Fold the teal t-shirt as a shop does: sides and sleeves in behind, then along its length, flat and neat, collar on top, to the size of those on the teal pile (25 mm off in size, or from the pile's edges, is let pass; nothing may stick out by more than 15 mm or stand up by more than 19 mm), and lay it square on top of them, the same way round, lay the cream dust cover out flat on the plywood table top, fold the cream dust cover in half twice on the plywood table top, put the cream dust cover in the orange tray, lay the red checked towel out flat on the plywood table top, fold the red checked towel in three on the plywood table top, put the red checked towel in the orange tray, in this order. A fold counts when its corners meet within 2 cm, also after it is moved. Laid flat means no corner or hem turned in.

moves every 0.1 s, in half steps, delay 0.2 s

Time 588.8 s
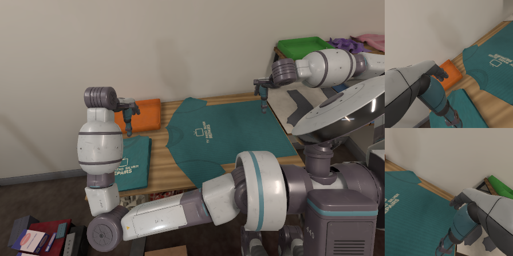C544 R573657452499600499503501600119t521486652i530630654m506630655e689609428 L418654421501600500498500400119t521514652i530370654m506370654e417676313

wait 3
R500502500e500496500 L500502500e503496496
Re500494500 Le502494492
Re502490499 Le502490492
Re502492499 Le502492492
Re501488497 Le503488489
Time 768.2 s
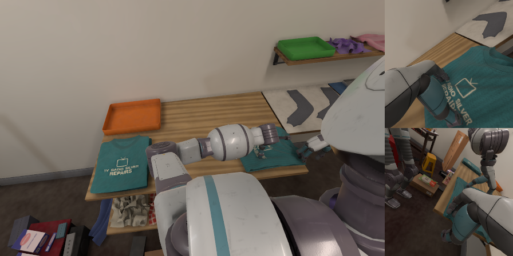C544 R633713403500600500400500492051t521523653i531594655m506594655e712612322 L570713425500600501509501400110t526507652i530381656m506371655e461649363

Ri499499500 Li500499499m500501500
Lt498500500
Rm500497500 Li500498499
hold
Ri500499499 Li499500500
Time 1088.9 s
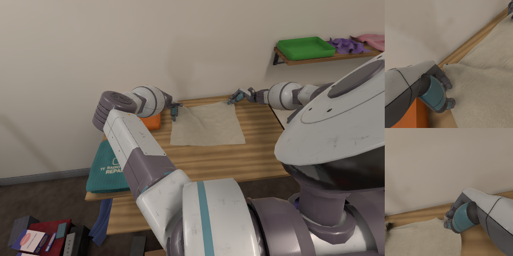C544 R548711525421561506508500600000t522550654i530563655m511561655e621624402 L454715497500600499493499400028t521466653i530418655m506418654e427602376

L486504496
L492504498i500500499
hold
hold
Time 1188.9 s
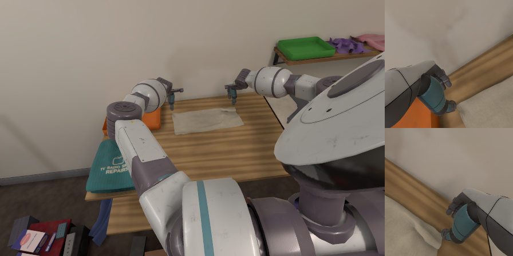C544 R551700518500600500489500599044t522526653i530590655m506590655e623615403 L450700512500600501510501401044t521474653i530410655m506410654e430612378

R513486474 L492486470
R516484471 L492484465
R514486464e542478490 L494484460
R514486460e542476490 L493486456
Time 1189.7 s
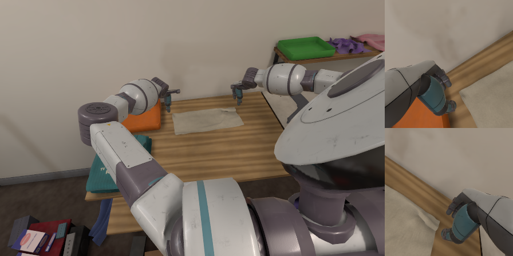C544 R557694504500600501489499599044t522526653i530590655m506591655e640608399 L447694496499600501510501401044t521474653i530410655m506410654e414604366

R516494438e549488482 L497494426
R514494435e550488479 L498494423
R514494430e551490476 L500496418497500499500
R513496429e547490478 L499496416
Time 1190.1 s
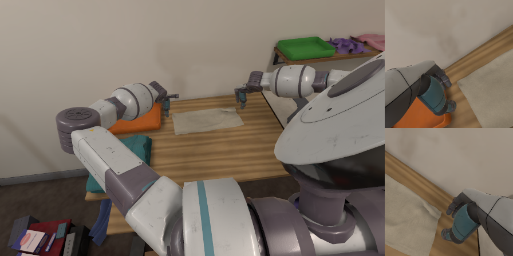C544 R560693492500600501489499599044t522526653i530590655m506591655e650605395 L447693481499600500510501401044t521474653i530410655m506410654e404601355

R512498431e543492478 L498498419e457492444
R510502437e538496481 L499502425e466494448
R506496453e528494484 L501496444
R505500465e517496490 L500500459
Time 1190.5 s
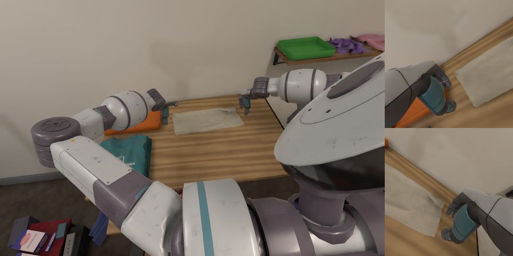C544 R563692479500600501489499599044t522526653i530590655m506591655e659604390 L446692465499600500510500401044t521474653i530410655m506410654e395600343

R503504480 L500502479
L500498496
L500502500497500499500
hold
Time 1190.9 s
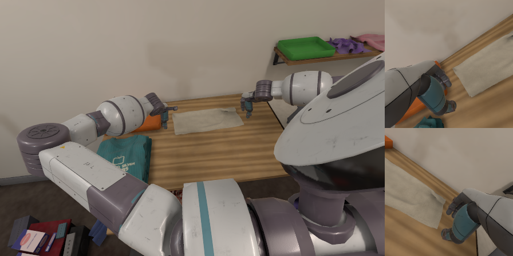C544 R563692474500600501489499599044t522526653i530590655m506591655e662603389 L447692460500600500510500401044t521474653i530410655m506410654e393600339

hold
hold
R497502504t500504500i500496500m500496500
R495508507t500505500i500494500m500495500
R491514509t500505500i500494500m500495500
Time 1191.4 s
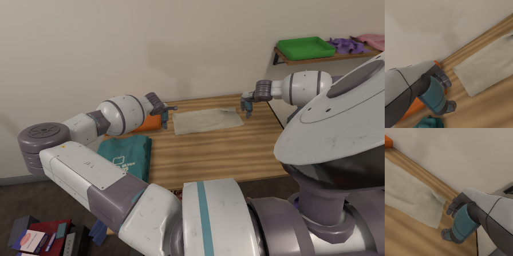C544 R563692474500600500489500599044t522526653i530590655m506590655e662603389 L446692459500600499510499401044t521474653i530410655m506410654e393600340

R491518512t500504500i500496500m500495500
R488522516498502501500t500499500m500499500
R485526515t500508499i500493499m500497499
R487526514t499500500i500499500m500499500
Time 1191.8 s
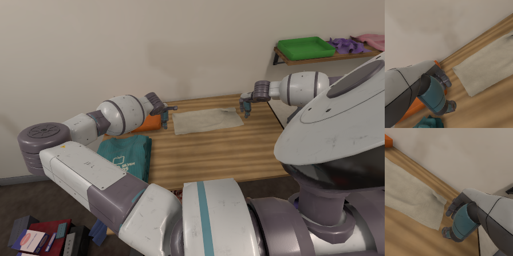C544 R562695476500600500489500599032t522531653i530584655m506584655e659606391 L446692459500600499510499401044t521474653i530410655m506410654e393600340

R490526515500500500500t500501500i500499500m500499500
R492528514i500503500e480510509
R490530510
R491528509500500500500
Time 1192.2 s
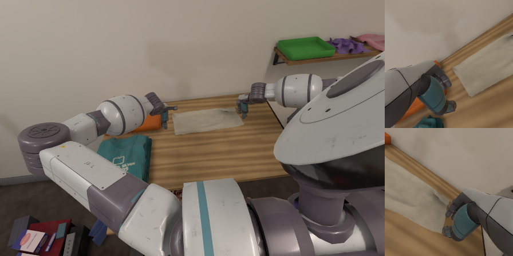C544 R559700479500600499490501600028t522533653i530581655m506583654e655609393 L446692459500600499510499401044t521474653i530410655m506410654e393600340

R494532506
R495530507
R496530505500500500500
R496528505
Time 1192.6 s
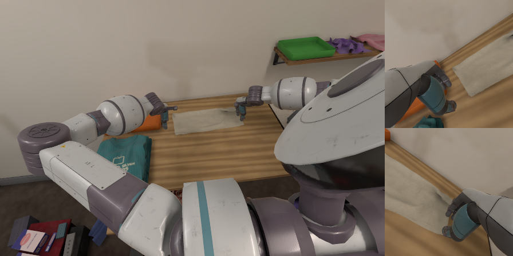C544 R557706481500600498490502599029t522533653i530583654m506583654e651612394 L446692459500600499510499401044t521474653i530410655m506410654e393599340

R497526504
R499520503
R500514500
R500506500e497496502
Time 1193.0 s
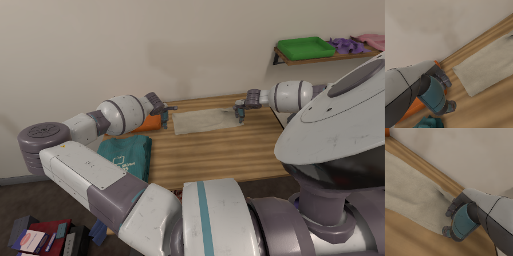C544 R557712481500600498490502599029t522533653i530583654m506583654e650616394 L446692459500600499510499401044t521474653i530410655m506410654e393599340

hold
hold
L500500500
hold
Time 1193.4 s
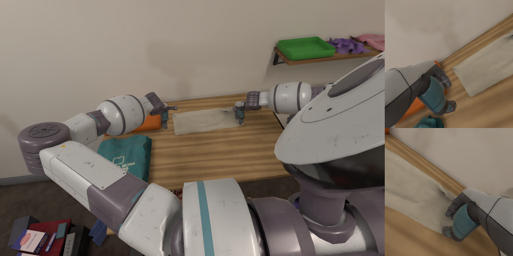C544 R557713481500600498490502599029t522533653i530583654m506583654e649615395 L446692459500600499510499401044t521474653i530410655m506410654e393599340

R500502500
hold
R500504500
R500504500
R500504500
